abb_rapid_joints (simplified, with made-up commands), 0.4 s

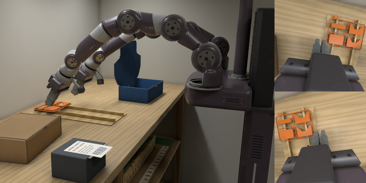R joints -25 63 10 50 -29 30 50, 681 39 75, 54 -2 -84, -4 -100 0, 7. L joints 6 50 22 59 15 17 -23, 690 243 75, 54 -2 -84, -5 -100 -1, 7. Torso joints 673. Base. Camera -61 1390 447, 30 -93 -23, -95 -31 2
T_ROB_R: MoveAbsJ [-25.0,62.8,10.4,49.7,-29.4,30.3,49.5], v10, fine, tool0;
T_ROB_R: g_MoveTo 7.4;
T_ROB_L: MoveAbsJ [6.4,50.1,21.7,59.1,15.5,17.1,-22.7], v10, fine, tool0;
T_ROB_L: g_MoveTo 6.9;
Set_torso [672.7];
Set_base [0.0,0.0,0.0];

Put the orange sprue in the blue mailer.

T_ROB_R: MoveAbsJ [-24.4,75.6,7.3,38.5,-33.0,29.1,51.7], v150, fine, tool0;
T_ROB_R: g_MoveTo 8.7;
T_ROB_L: MoveAbsJ [5.7,60.1,21.4,50.1,20.8,13.0,-27.2], v150, fine, tool0;
T_ROB_L: g_MoveTo 8.4;
Set_base [0.1,-0.1,0.0];
